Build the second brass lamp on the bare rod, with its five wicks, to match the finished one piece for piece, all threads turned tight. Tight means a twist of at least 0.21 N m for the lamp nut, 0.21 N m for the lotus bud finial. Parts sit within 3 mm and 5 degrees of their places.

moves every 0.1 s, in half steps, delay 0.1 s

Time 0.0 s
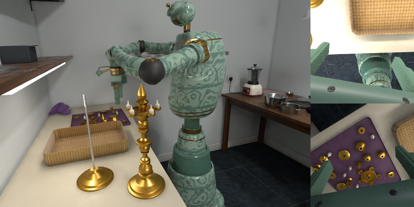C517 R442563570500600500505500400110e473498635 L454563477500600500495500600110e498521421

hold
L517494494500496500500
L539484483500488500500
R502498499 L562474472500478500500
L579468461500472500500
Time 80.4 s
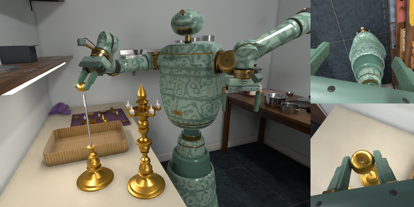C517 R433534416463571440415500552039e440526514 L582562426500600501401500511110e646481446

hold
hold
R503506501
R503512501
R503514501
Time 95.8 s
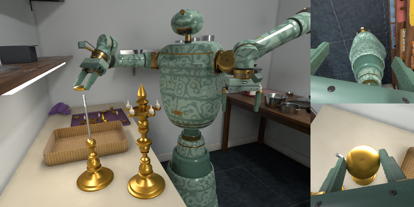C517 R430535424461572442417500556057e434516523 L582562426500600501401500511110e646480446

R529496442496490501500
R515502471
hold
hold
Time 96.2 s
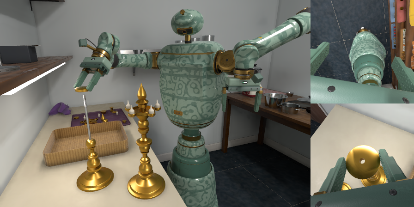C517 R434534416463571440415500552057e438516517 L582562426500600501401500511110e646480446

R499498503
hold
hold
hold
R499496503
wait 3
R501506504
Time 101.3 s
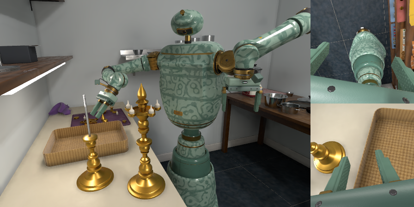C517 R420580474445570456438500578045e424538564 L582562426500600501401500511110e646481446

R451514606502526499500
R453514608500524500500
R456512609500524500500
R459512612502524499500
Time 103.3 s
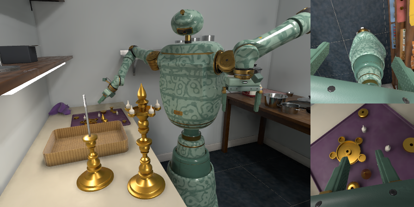C517 R397595592430571513518500598045e462507630 L582562426500600501401500511110e646481446

R509522614500526500500e534486515
R512526615500526500500e528490511
R513528613500526500500e523496510
R513530613502526499500e516502509
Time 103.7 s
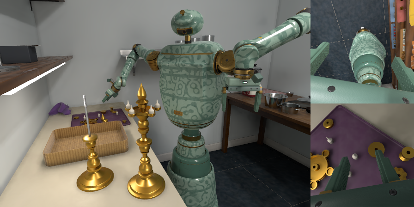C517 R399600616434571525536501593045e468505633 L582562426500600501401500511110e646481446

R514534610502526499500e509508507
R512538594500522500500e501516504
R508542567500516500500e494522502
R504532539
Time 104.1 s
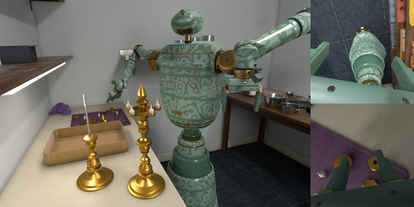C517 R401608636439571535551501586045e469508634 L582562426500600501401500511110e646481446

R502514516502504499500
hold
hold
hold
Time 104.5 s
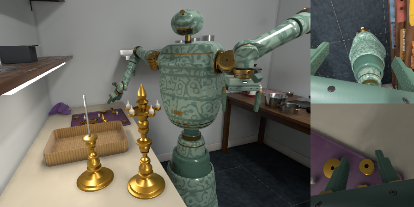C517 R402610638439570537552500585045e468509634 L582562426500600501401500511110e646481446

R500520500
R501540502
R501548502
R501546502497500499500
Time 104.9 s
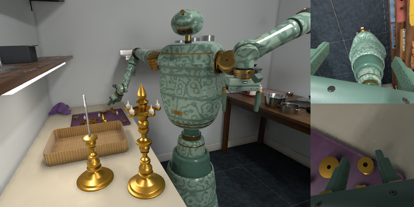C517 R401618638439570537552500585045e464514633 L582562426500600501401500511110e646481446

R501536502
R503524501500500500500
R502512499
hold
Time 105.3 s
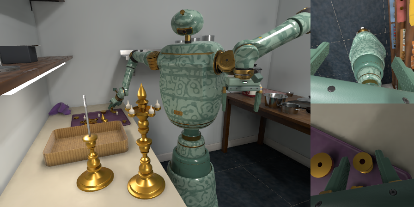C517 R402623638439571537552500585045e461517631 L582562426500600501401500511110e646481446

hold
R500500500500500500460
R500500500500500500460
R500498500500500500460
R500498500500500500490
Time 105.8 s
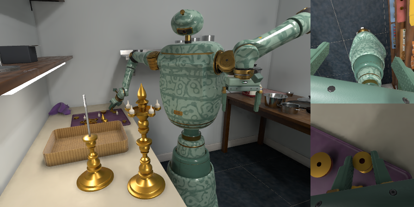C517 R401623638439571537552500585030e461517631 L582562426500600501401500511110e646481446

R500498500500500500490
R500500500500500500490
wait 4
R500474496
R499446485500498500500
R499430458500492500500
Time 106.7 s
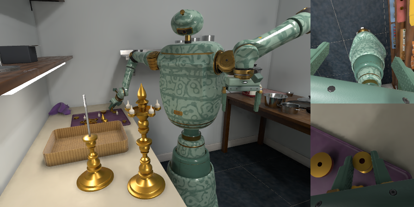C517 R401619637440571537552500585030e463514632 L582562426500600501401500511110e646481446

R496430427500488500500
R492440407500484500500
R490454395501482502500e497490497
R490464388501482502500e487504494
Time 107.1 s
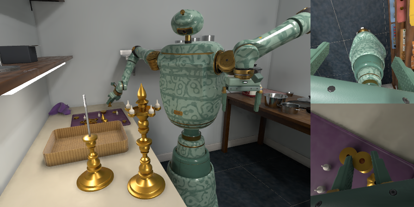C517 R401606622437571531544500590030e465507632 L582562426500600501401500511110e646480446

R490470384500482500500e477512490
R493476385500480500500
R492478383498480501500
R493478385498480501500
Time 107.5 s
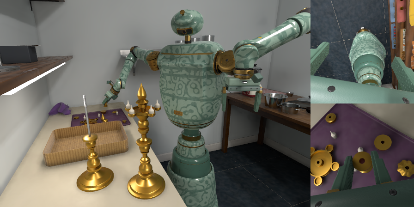C517 R399600597433571522531499595030e459510629 L582562426500600501401500511110e646481446

R495478384500480500500
R497476386500480500500
R499474385500478500500
R502470386498478501500
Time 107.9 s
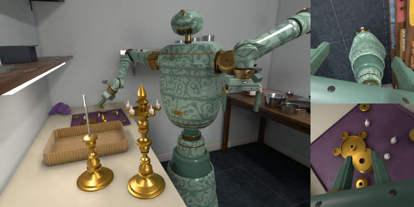C517 R397595569431571510514500599030e449516623 L582562426500600501401500511110e646481446

R504468387499478503500
R506466386499478503500
R509464388500476500500
R511460389500476500500
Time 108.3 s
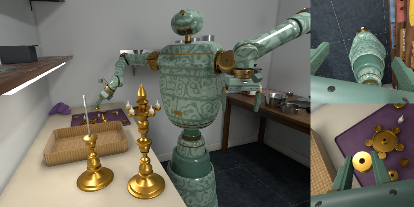C517 R399588545430571499498500600030e440523614 L582562426500600501401500511110e646481446

R515458392500476500500
R519456392500476500500
R520454394498474501500e464514434
R522452393498474501500e465504430
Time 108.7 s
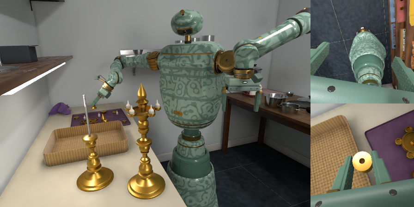C517 R402580525431571488483500598030e432527601 L582562426500600501401500511110e646481446

R524450395498474501500
R527448396500476500500
R527448398500476500500
R527448398498476501500
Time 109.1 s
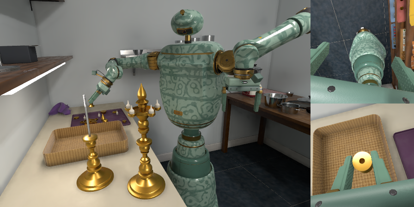C517 R407569502434571476465500594030e425528584 L582562426500600501401500511110e646481446

R528448399498476501500
R530446399498476501500
R530448399500476500500
R530446399500476500500
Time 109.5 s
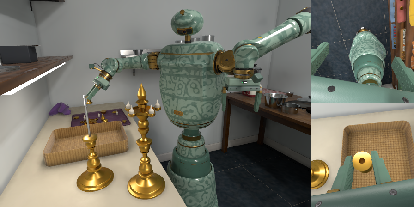C517 R413557478440571463447500585030e422526566 L582562426500600500401500511110e646480446

R531446401498476501500
R531446402498478501500
R533446402498478501500
R533444402498478501500
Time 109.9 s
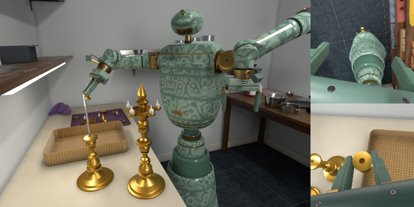C517 R419547459446571455436499576030e424522548 L582562426500600500401500511110e646480446

R533446402498478501500
R533446402498478501500
R533448400498478501500
R534450399498478501500
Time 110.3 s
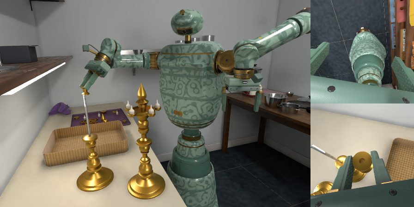C517 R426536438454571447424499565030e430517530 L582562426500600500401500511110e646480446

R533458402498480501500
R526474417496482501500
R520492439496486501500
R509500469
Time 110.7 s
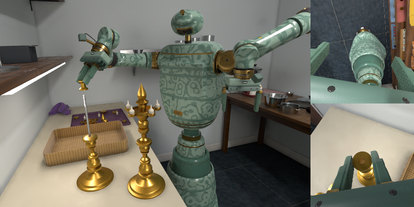C517 R433529419462571441416499554030e438515517 L582563426500600501401500511110e646480446

hold
hold
hold
hold
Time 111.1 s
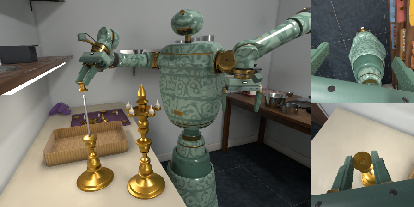C517 R433529416463571440415500552030e439515516 L582562426500600501401500511110e646481446

hold
R499508503
R499516503
R501516502
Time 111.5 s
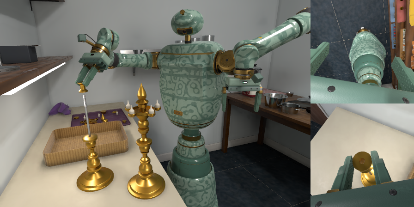C517 R433531416463571440415500552030e438516516 L582562426500600501401500511110e646481446

R501512502
R501510502
R501510502
hold
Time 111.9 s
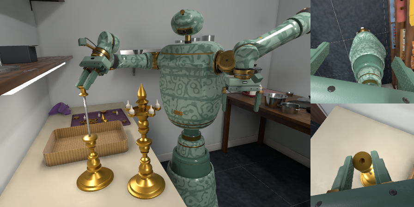C517 R433534416463571440415500552030e438518517 L582562426500600501401500511110e646481446

hold
R500498500
hold
R501502502
R501522502
R501548502
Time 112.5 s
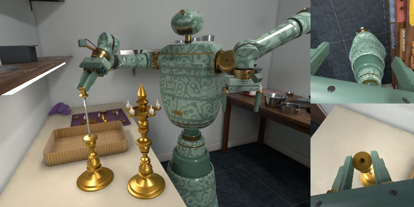C517 R433535416463571440415500552030e438519517 L582562426500600501401500511110e646481446

R500570500
R500584500
R501590502
R501594502500500500490
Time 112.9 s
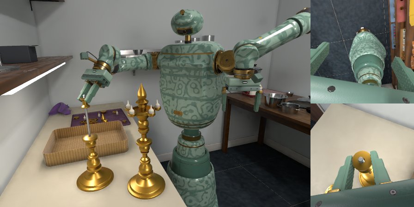C517 R433551416463571440415500552029e437528518 L582562426500600501401500511110e646481446

R501590502499500498490
R501582502499498498490e501536508
R501562502
R501540502500500500500
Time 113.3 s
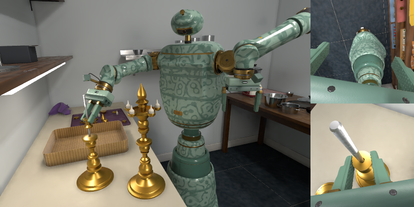C517 R433571416464571439414500552029e437537520 L582562426500600501401500511110e646480446

R501526502
R500520500
hold
hold
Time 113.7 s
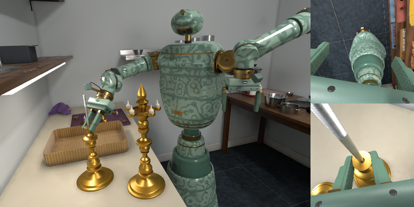C517 R433575416464571440415500552029e438539520 L582562426500600501401500511110e646480446

R501498502
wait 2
R501500502
R500502500
hold
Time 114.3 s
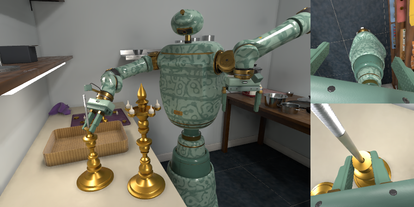C517 R433575416464571439415500552029e438539520 L582562426500600501401500511110e646480446

hold
hold
R501502502500500500515
hold
hold
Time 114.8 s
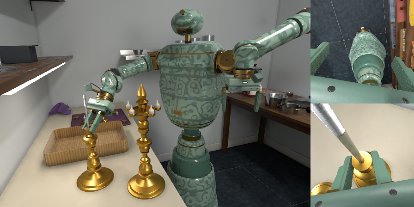C517 R433576416463571440415500552044e438539520 L582562426500600501401500511110e646481446

R500498500
R506492511
R518482532
R523472555500502500500
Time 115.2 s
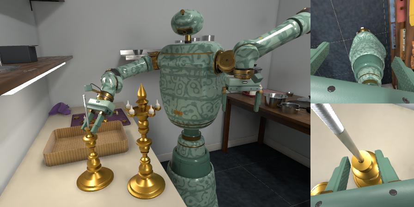C517 R434575418463571440415500552044e436539522 L582563426500600501401500511110e646481446

R520468576500504500500
R504476588500508500509
R479492598502512499500
R459506601502514499500
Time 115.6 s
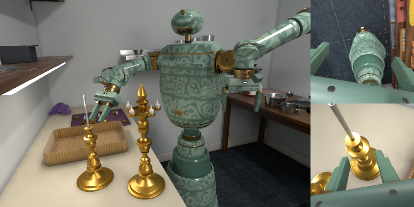C517 R436570437460570441418500557053e429538536 L582562426500600501401500511110e646481446

R448516601502516499500
R443522599502518499500
R439524594500520500500
R437526592500520500500
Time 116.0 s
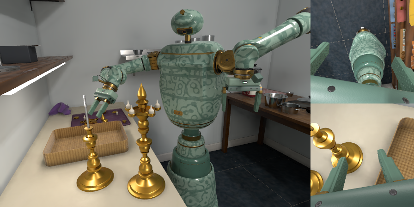C517 R424574457453571447425500566053e425538555 L582562426500600501401500511110e646481446

R437526592502518499500
R437526594502518499500
R439526594500518500500
R441526593501518502500
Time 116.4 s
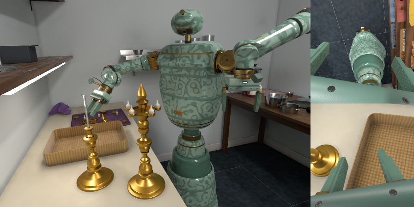C517 R412579475448571453433501575053e424538573 L582562426500600501401500511110e646481446

R441526593503516501500
R442524595502516499500
R442522595500518500500
R442522595500518500500
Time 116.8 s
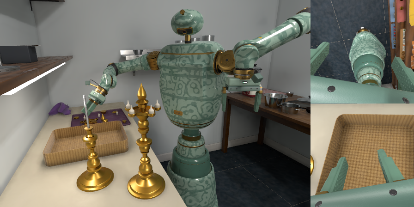C517 R400584495442571460443500582053e428534590 L582562426500600501401500511110e646481446

R444524596500516500500
R444524596500516500500
R444522596500516500500
R444520596500516500500
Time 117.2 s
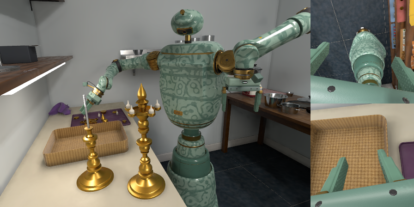C517 R388589515438571467454500589053e433529603 L582562426500600501401500511110e646481446

R444522596500516500500
R444522596500516500500
R444522596502516499500
R445522598502518499500
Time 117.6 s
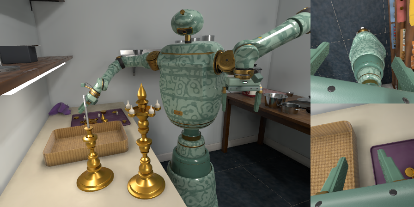C517 R374595538434571476466500594053e438524611 L582562426500600501401500511110e646481446

R444522596501518502500
R444522596501518502500
R444520596500516500500
R444522596500516500500
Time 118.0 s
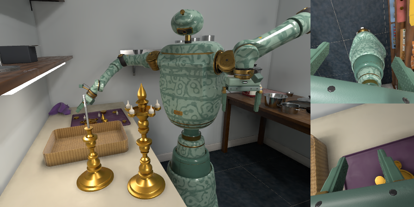C517 R364599556431571483477500597053e440522614 L582562426500600501401500511110e646481446

R445522598500518500500
R447524597500518500500
R446524595500518500500
R446528593500518500500
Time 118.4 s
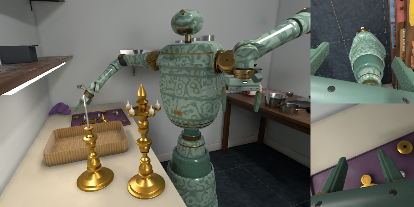C517 R352604577430571492489501599053e440523613 L582562426500600501401500511110e646481446

R447534591500518500500
R455538579503516501500
R468542557503510501500
R482534532500506500500
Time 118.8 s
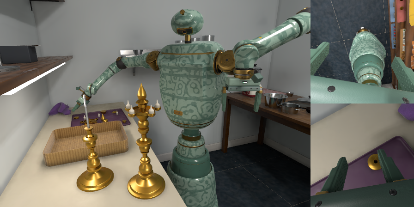C517 R342612595429571500500500600053e437530608 L582562426500600501401500511110e646481446

R492516512
hold
hold
hold
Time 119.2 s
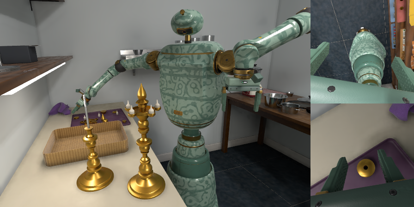C517 R340615597429571501502500600053e436532607 L582562426500600501401500511110e646480446

hold
R502500499
R502500499
hold
hold
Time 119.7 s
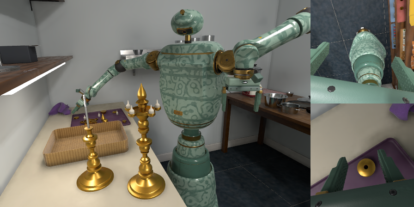C517 R340615597430571501502500600053e436532607 L582562426500600501401500511110e646480446

R501520497
R503540497
R502548499
R501544502
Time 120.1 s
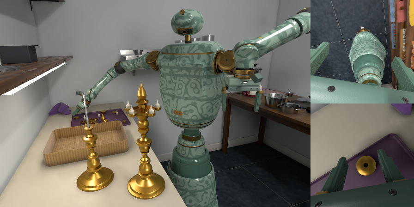C517 R341622597430571501502501600053e435537604 L582562426500600501401500511110e646481446

R500536500
R502524499
R502512499
hold
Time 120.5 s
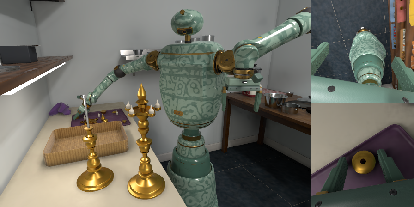C517 R341628597429571501502500600053e435542601 L582562426500600501401500511110e646480446

hold
R500500500500500500460
R500500500500500500460
R500500500500500500461
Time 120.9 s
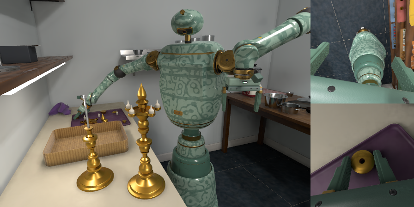C517 R341628597429571501502500600039e435542601 L582562426500600501401500511110e646480446

hold
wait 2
R500474496
R501448487500498500500
R507428463500492500500
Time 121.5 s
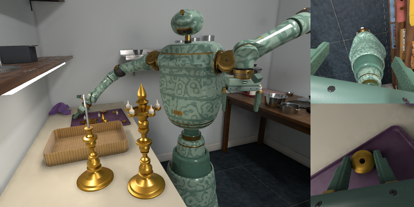C517 R341621595430571501501500600039e435537604 L582562426500600501401500511110e646480446

R513426433500486500500
R517438410500482500500
R520454394500478500500
R520466390500476500500
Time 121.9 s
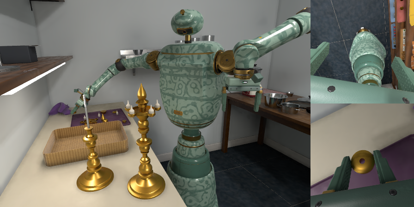C517 R344610578430571493490499599039e436529608 L582562426500600501401500511110e646480446

R521474387498476501500
R525478386498476501500
R526478388498476501500
R529474391500476500500
